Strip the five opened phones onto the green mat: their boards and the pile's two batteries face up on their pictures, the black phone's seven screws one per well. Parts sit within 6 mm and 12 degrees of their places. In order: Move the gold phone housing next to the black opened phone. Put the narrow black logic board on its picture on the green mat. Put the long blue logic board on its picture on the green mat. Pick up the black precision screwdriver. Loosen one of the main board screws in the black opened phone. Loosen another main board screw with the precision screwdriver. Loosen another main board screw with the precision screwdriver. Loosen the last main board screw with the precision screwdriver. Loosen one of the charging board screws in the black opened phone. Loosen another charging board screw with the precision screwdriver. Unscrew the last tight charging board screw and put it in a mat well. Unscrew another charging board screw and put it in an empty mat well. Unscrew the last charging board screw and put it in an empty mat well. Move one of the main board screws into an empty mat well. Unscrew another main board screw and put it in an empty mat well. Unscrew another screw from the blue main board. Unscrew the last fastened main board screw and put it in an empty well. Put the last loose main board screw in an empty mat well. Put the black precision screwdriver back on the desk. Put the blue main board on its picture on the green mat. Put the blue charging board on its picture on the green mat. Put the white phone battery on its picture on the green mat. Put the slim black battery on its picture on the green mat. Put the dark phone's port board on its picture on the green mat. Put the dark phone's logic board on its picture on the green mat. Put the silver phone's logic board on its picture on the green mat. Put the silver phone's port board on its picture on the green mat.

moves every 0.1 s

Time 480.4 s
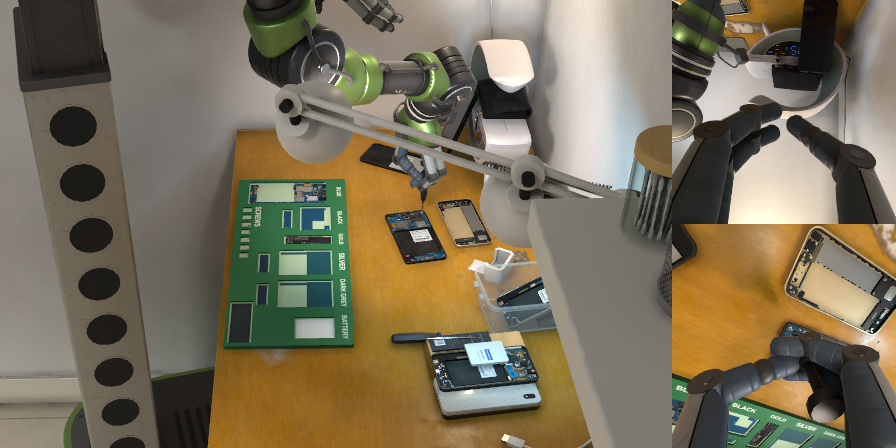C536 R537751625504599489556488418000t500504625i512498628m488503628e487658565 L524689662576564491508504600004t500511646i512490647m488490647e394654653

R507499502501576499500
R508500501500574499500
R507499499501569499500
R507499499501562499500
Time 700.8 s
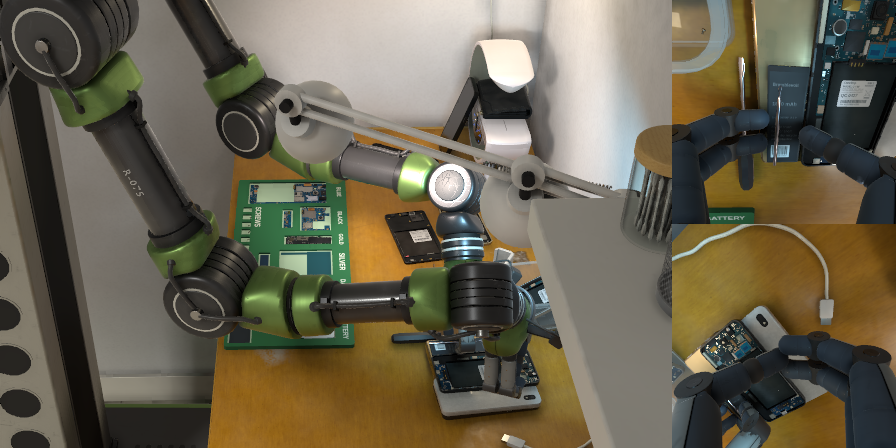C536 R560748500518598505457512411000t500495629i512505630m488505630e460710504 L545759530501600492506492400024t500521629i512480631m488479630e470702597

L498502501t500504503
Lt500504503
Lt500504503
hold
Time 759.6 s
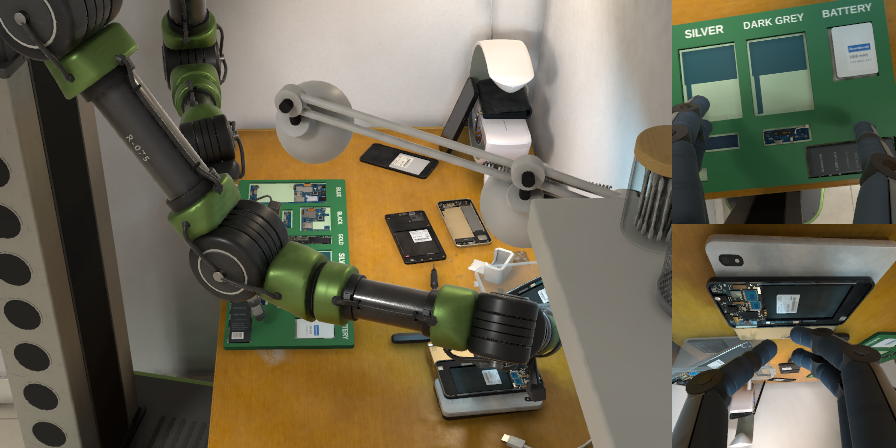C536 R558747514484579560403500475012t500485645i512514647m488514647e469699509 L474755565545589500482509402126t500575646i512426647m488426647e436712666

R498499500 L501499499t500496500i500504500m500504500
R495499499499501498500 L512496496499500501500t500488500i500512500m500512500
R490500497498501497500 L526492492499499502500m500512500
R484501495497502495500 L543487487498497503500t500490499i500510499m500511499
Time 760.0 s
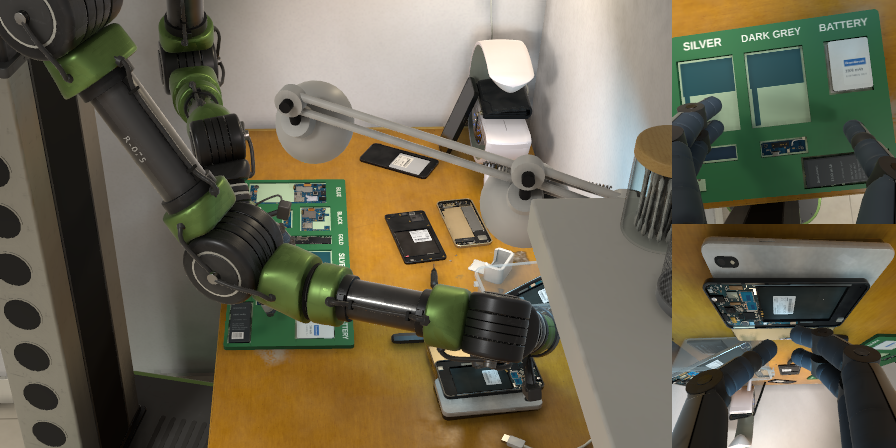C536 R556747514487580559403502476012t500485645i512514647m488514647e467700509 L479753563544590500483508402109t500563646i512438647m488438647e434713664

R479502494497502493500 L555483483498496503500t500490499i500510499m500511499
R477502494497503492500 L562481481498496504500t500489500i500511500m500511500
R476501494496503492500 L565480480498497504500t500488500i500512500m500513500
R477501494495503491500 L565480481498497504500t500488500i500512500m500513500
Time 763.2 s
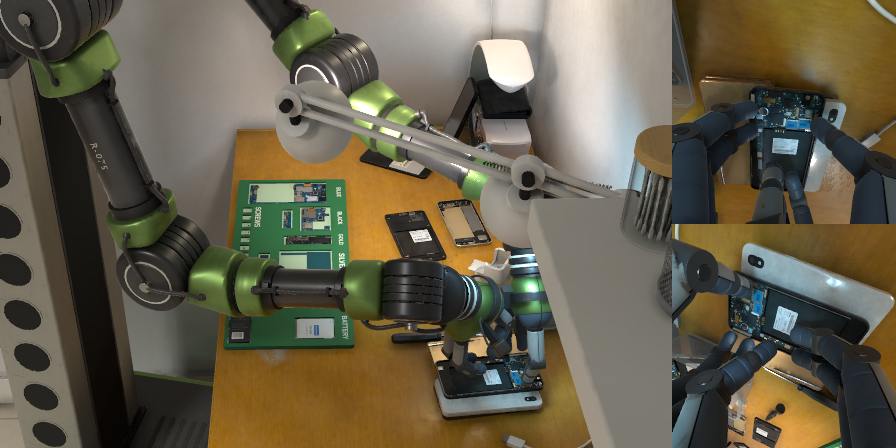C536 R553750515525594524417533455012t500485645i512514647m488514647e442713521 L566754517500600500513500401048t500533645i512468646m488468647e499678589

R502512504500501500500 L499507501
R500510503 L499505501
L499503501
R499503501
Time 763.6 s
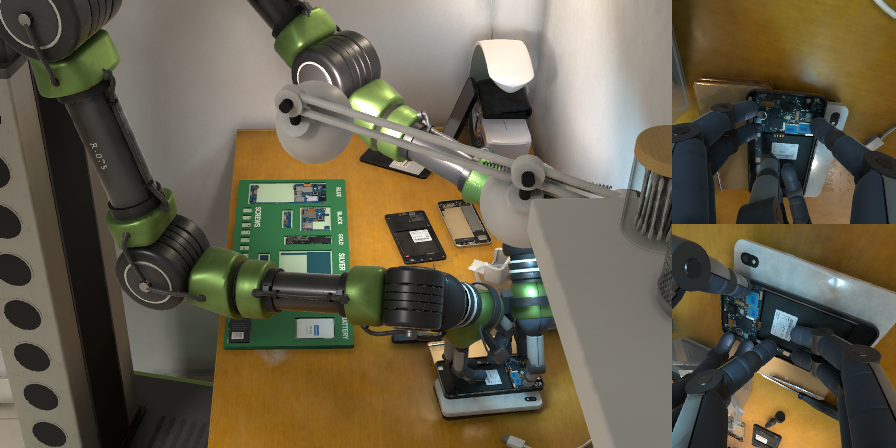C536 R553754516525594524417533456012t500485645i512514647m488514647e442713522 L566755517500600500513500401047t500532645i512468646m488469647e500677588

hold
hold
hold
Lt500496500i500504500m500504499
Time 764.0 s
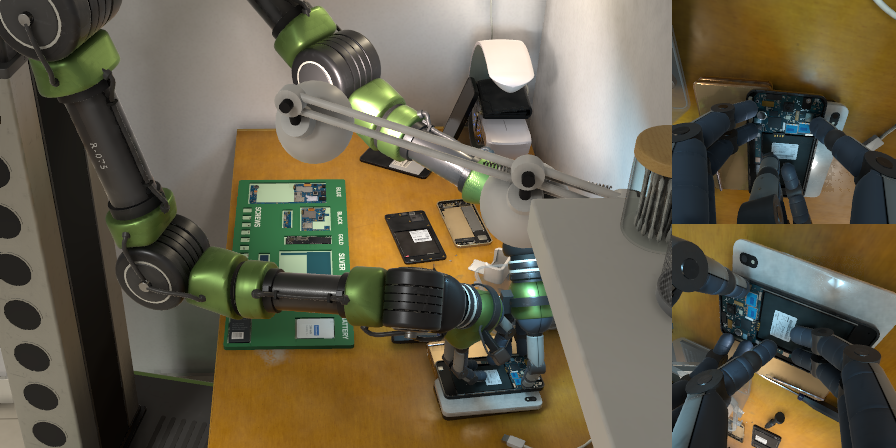C536 R553754516525594524417533456012t500485645i512514647m488514647e442713522 L566755517500600500513500401047t500532645i512468646m488469647e500677588

Lm500505499
Lt500495500i500504500m500505500
Lt500499500i500501500m500501500
Lt500488497i500508498m500509498
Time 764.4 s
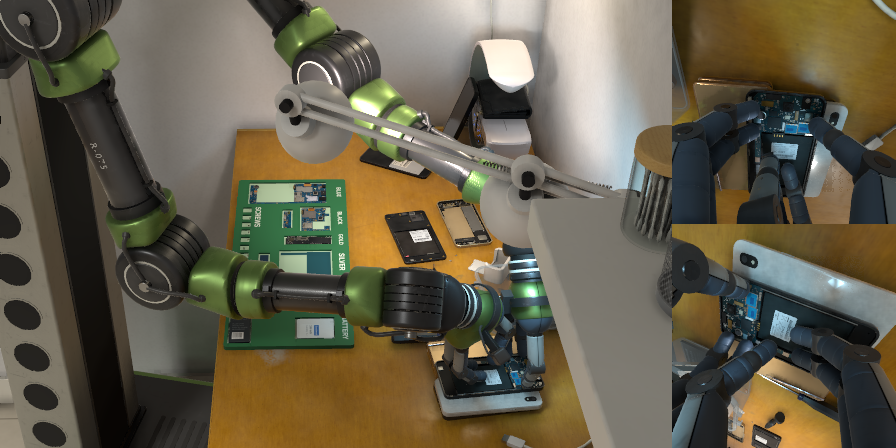C536 R553754516525594524417533456012t500485645i512514647m488514647e442713522 L566755516500600500513500401044t500531646i512470646m488470647e500677588

Lt500476492i500518495m500518495
Lt500467486i500525492m500525492
hold
hold
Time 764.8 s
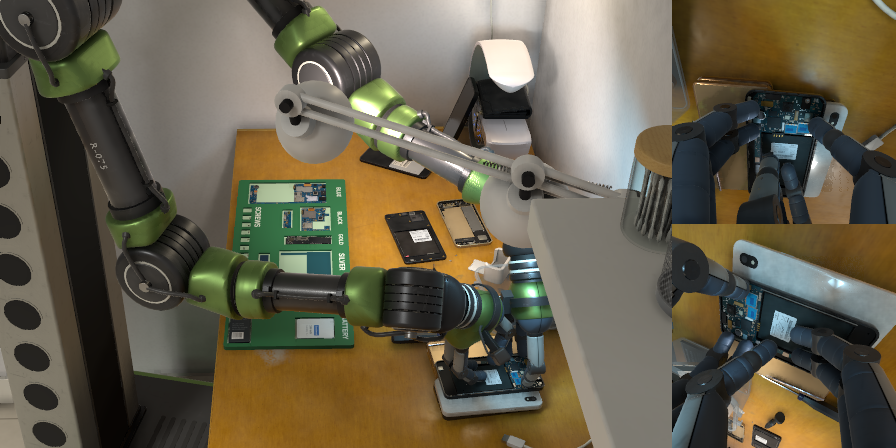C536 R553754516525594524417533456012t500485645i512514647m488514647e442713522 L566755516500600500513500401044t500531645i512470646m488470647e500676588

R500501501
R500504501
R499506501
R499506501
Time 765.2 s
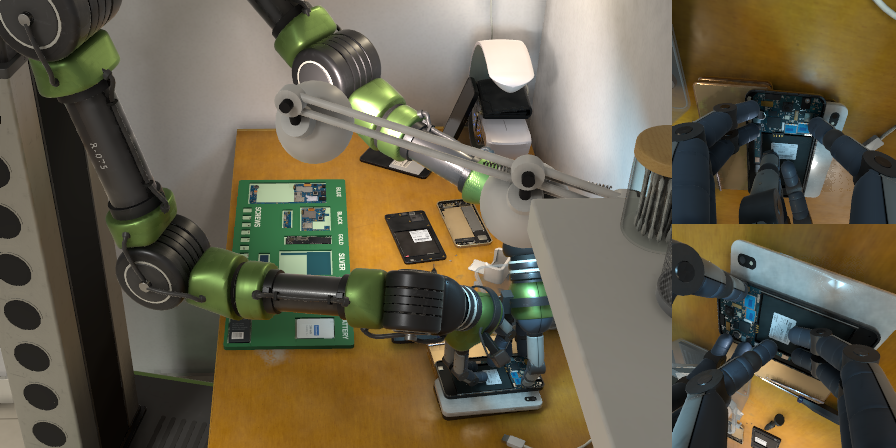C536 R553755516525594524417533456011t500485645i512512646m488514647e442713522 L566755516500600500513500401044t500531645i512470646m488470647e500676588

R499507501 L498500502
R500508501i500503502m500501500 L498498502
R500508501i500505502 L498497502
Rm500503501 L498495501
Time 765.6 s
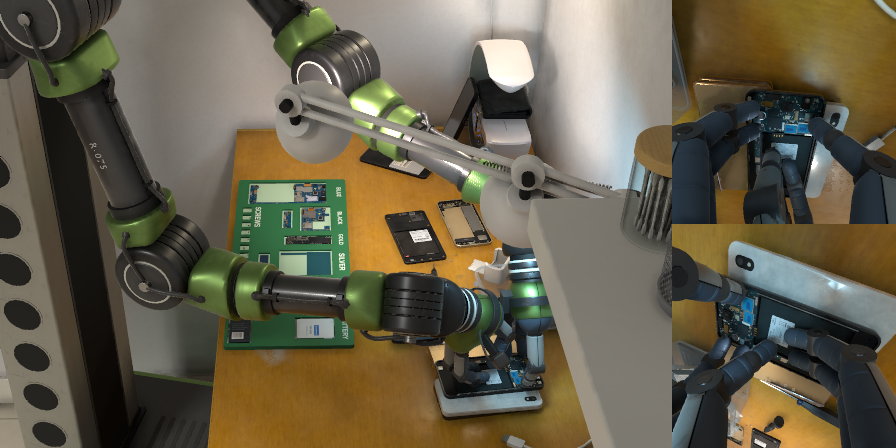C536 R553756516525594524417534456007t500485645i512508644m488511645e442713522 L566755517500600501514501401044t500531645i512470646m488470647e500677588

Ri500509504m500504502 L498494501
Ri500510505m500506503 L498492501
Ri500511505 L498488501
Ri500513505m500507503 L498487501
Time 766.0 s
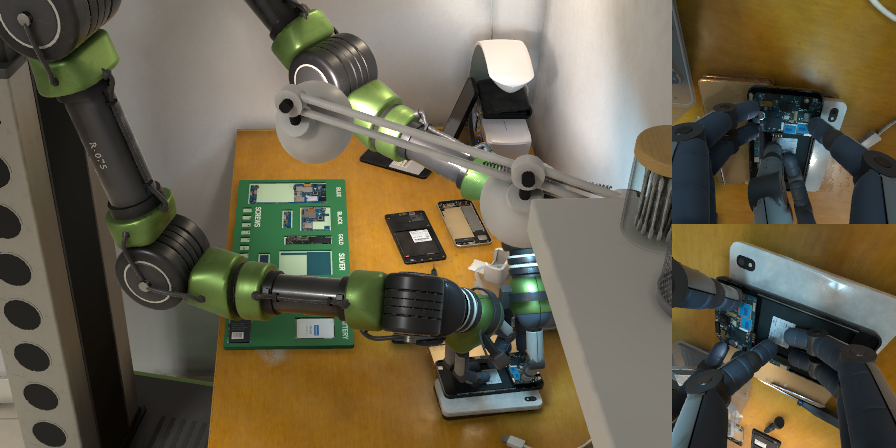C536 R553756516526594524417534456008t500485645i512509644m488511645e442713522 L566753517500600500513500401044t500530645i512469647m488469647e499678589

Ri500514505m500508503 L500491501
Ri500515506
Ri500516506m500509503 L500498501
Ri500516506
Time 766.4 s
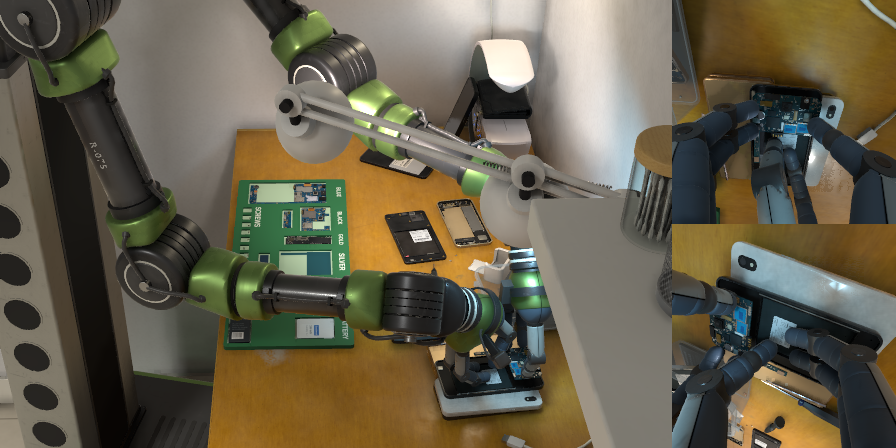C536 R554755516526594524417534456008t500485645i512509645m488512646e442713522 L566751517500600500513500401044t500530645i512469647m488469647e499679589

Ri500517506m500509503
Ri500518506m500509503
Ri500519506m500510504
Ri500520506
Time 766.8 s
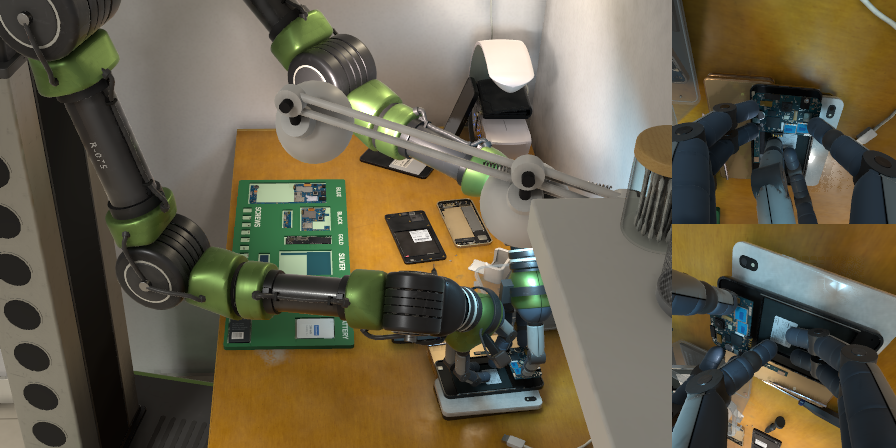C536 R554755516526594524417534456009t500485645i512510645m488513646e442713522 L566751517500600500513500401044t500530645i512469647m488469647e499679589

Ri500520506
Ri500521506m500510503 L500499500
Ri500521506
Ri500522506m500510503
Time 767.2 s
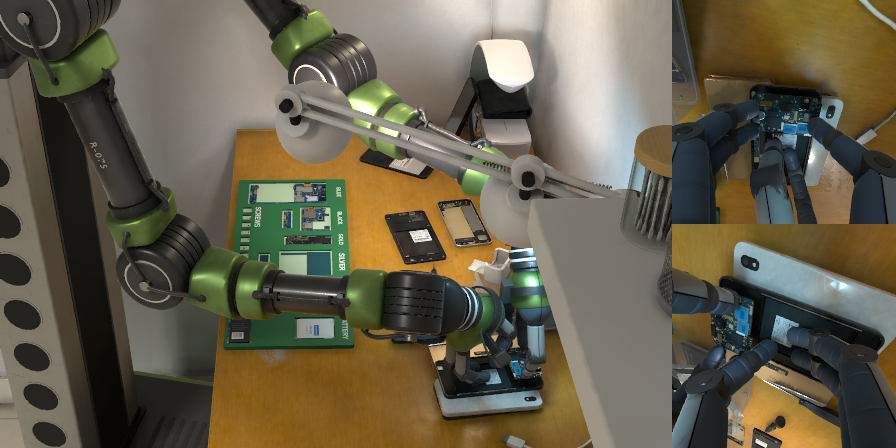C536 R554755516526594524417534456010t500485645i512511646m488513646e443713522 L566751517500600500513500401044t500530645i512469647m488469647e499679589

hold
Ri500523506
hold
R496505501i500524506 L500498501t500474491i500522494m500522494
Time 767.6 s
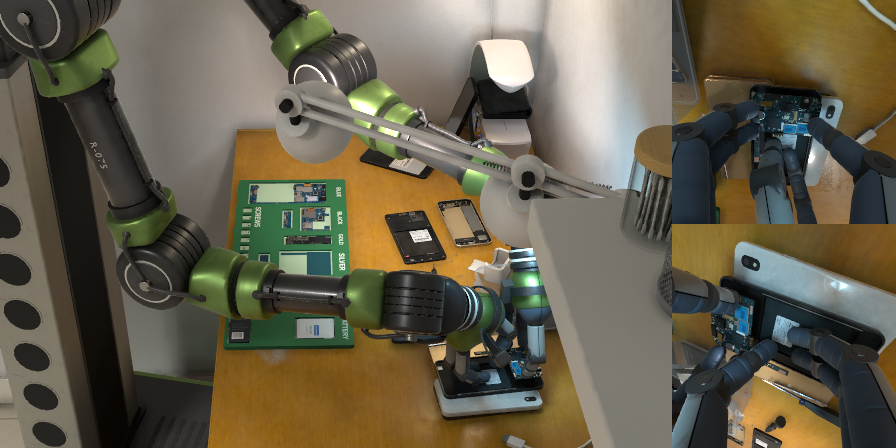C536 R554755516526594524417534456011t500485645i512512646m488514646e443713522 L566751517500600500513500401044t500530645i512469647m488469647e499679589

R496497501 L500497501t500478493i500518495m500518495
R496487501i500525506m500509503 L500494501t500481494i500516496m500516496
R497476501 L499492501t500483495i500514496m500514496
R498474499i500516503m500497499 L498492501t500485496i500513497m500513497
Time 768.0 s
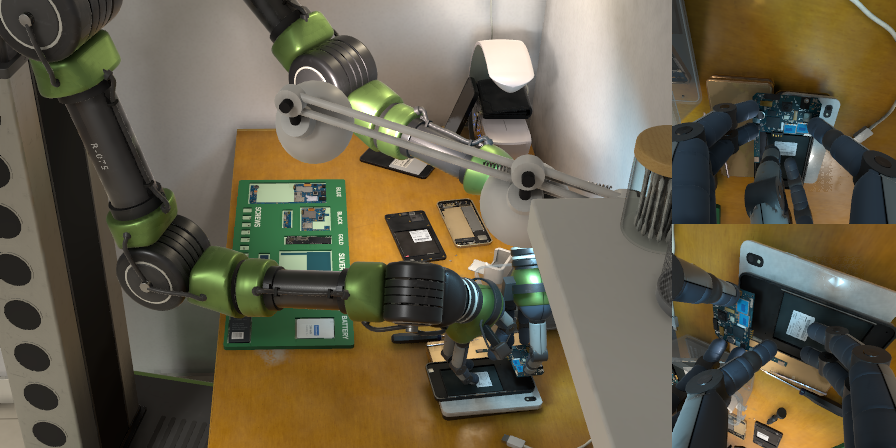C536 R553750516525594524417533456025t500485645i512533652m488522649e442713522 L566749517500600500513500401044t500530645i512469647m488469647e499679589

R500480497i500499499m500493497 Lt500486496i500512497m500512497
R500489494500499501500i500484496m500492497 L498497501t500487497i500511497m500511497
R501495491i500481495 L499498501t500488497
R502497490500499501500 L500494504500501499500i500510498
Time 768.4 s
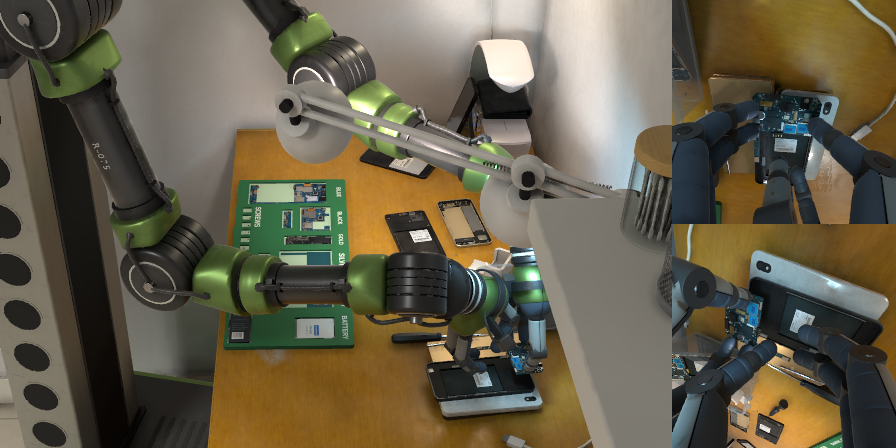C536 R553746513524594524417533455015t500485645i512519648m488515646e444713521 L566748517500600500513500401044t500530645i512469647m488469647e498680589

R501497490500499501500i500493498m500499500 L502488510501503497500m500510498
R501497492500499501500 L504478521501506495500t500489498
L507466532501510492500
L508458541501513491500i500509498
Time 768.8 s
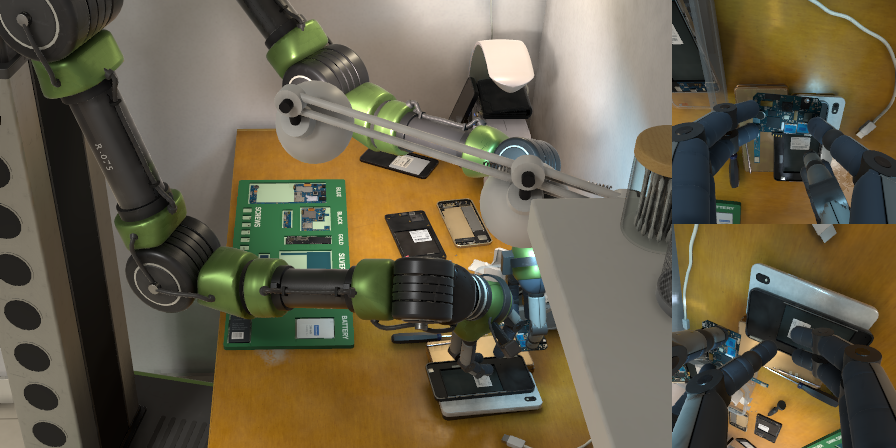C536 R554746510523594525417532454012t500485645i512515647m488514646e446712519 L568740524507600501505500400044t500530645i512470647m488470647e496685594

L508454545502515489500
L502457547502516488500
L492464550501517486500m500509498
L477478550500514485500
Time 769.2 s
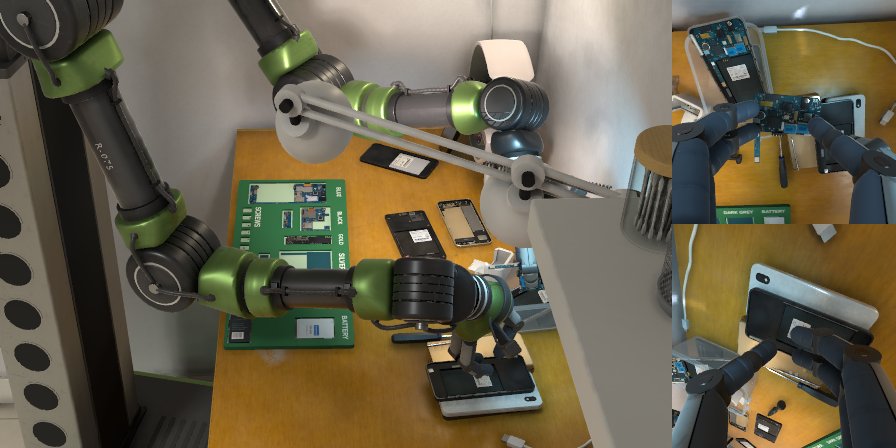C536 R554746510523594525417532454012t500485645i512514647m488514646e446712519 L569727539522598499487502401044t500530645i512470647m488470647e491694603

R499500501 L462495545499509485500
L451510538498503485500
L446521531498501487500
L444526525498499488500
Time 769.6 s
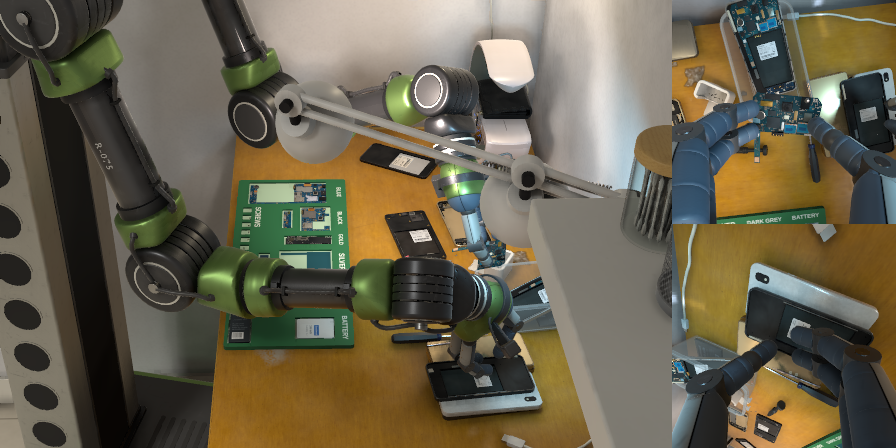C536 R554746511523594525417532454012t500485645i512514647m488514646e446712519 L553730552538592495482502402044t500530645i512470647m488470647e473708616

L443528522498499488500
L442528519498499490500
L442527518498498494500
L442525516499497501500
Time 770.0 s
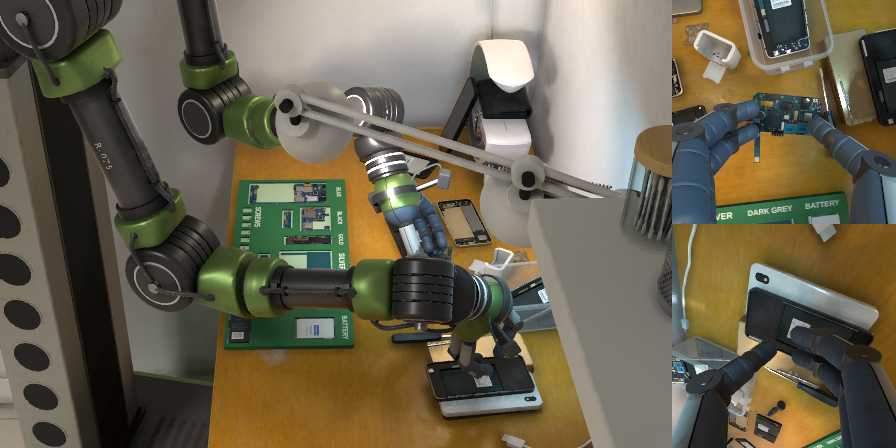C536 R554746511523594525417532454012t500485645i512514647m488514646e446712519 L534739558547588494484502401044t500530645i512470647m488470647e450716630

R500500501 L442523515501494511500
L442521512502493518500
L441520510503492523500
L440519509502492525500
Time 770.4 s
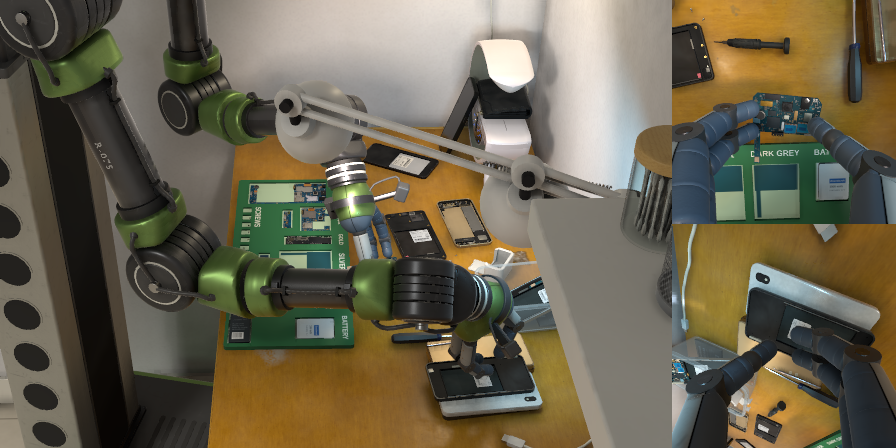C536 R554746511523594525417532454012t500485645i512514647m488514646e447712519 L514747562529596499492502400044t500530645i512470647m488470647e440717638

L440518508501491526500
L446515507501492523500
L456512505501493519500
L470508504500496513500
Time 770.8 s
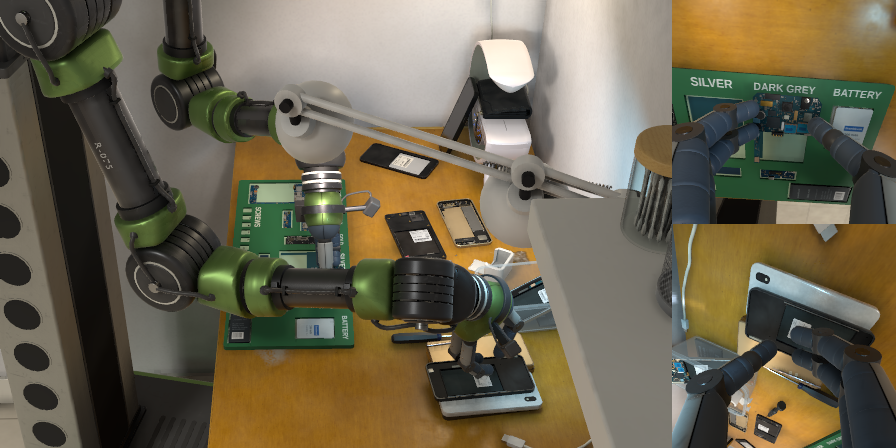C536 R554746511523594525417532454012t500485645i512514647m488514646e447712519 L496752565504600502501502400044t500530645i512470647m488470647e437716642

L484504502500498507500
hold
hold
hold
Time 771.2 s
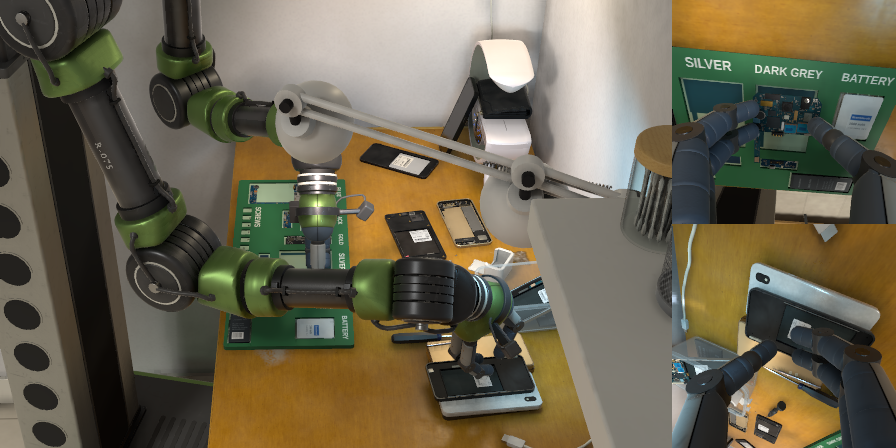C536 R554746511523594525417532454012t500485645i512514647m488514646e447712519 L493752565500600502502502400044t500530645i512470647m488470647e436716643

L499505501
L499510501
L499514502
L499513501
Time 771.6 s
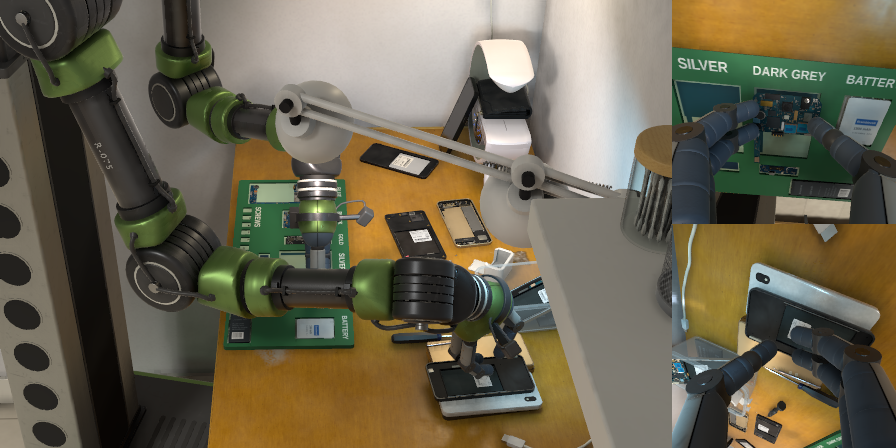C536 R554746511523594525417532454012t500485645i512514647m488514646e447712519 L493756565500600502502502400044t500530645i512470647m488470647e436716644

L499511501
L499508500
L499506500
L499504501
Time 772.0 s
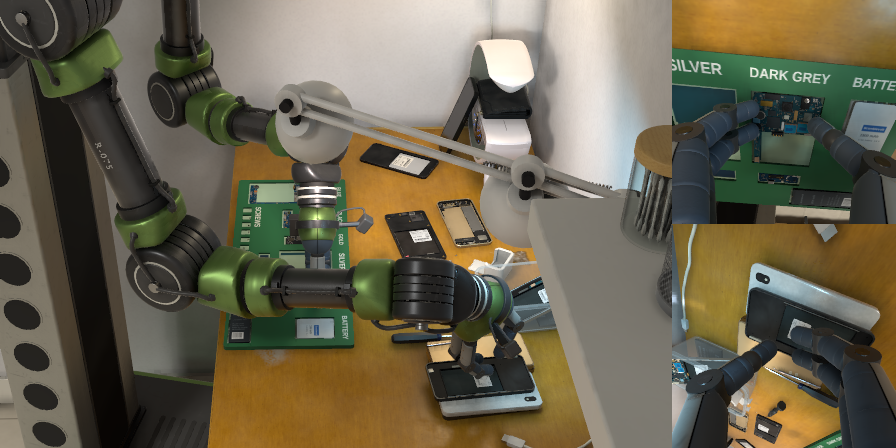C536 R554746511523594525417532454012t500485645i512514647m488514646e447712519 L493759565500600502502502400044t500530645i512470647m488470647e435716644

L499503501
hold
hold
hold
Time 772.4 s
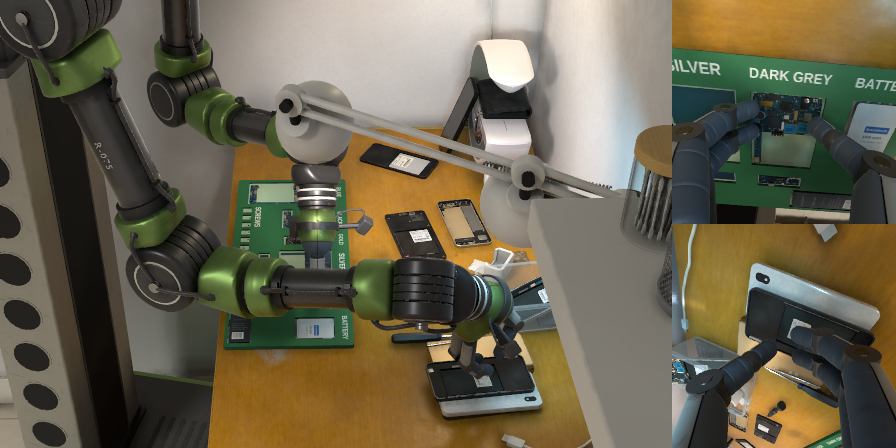C536 R554746511523594525417532454012t500485645i512514647m488514646e447712519 L493759565500600502502502400044t500530645i512470647m488470647e435716644

Lt500490498i500508498m500508498
Lt500495499i500504499m500504499
Lt500501500i500499500m500500499
Lt500503500i500498500m500498500
